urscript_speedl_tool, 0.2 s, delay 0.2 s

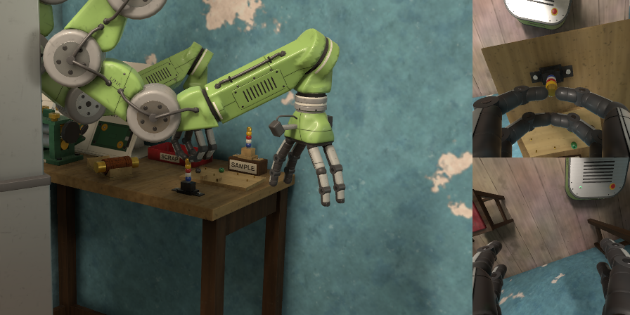R 146 414 1432, 0 100 0, -60 0 80, 126, tips 18 -74 147, 18 74 147, -18 74 147, -18 -74 147. L -91 495 1924, 0 100 -1, -72 1 70, 7, tips 18 12 131, 18 -12 130, -18 -6 131, -18 6 130. Base. Camera 1395, 1 24 97, 100 -3 0

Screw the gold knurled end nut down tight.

speedl(in_tool([0.000, 0.000, 0.000, 0.00, 0.00, 0.00]), a=5) # right
rq_move(0) # right
set_thumb([0.000, 0.000, 0.000]) # right
set_index([0.000, 0.000, 0.000]) # right
set_middle([0.000, 0.000, 0.000]) # right
set_ring([0.000, 0.000, 0.000]) # right
speedl(in_tool([0.007, -0.036, 0.000, 0.00, 0.04, 2.21]), a=5) # left
rq_move(254) # left
set_thumb([0.000, 0.000, 0.000]) # left
set_index([0.000, 0.000, 0.000]) # left
set_middle([0.000, 0.000, 0.000]) # left
set_ring([0.000, 0.000, 0.000]) # left
set_base([0.000, 0.000, 0.00])
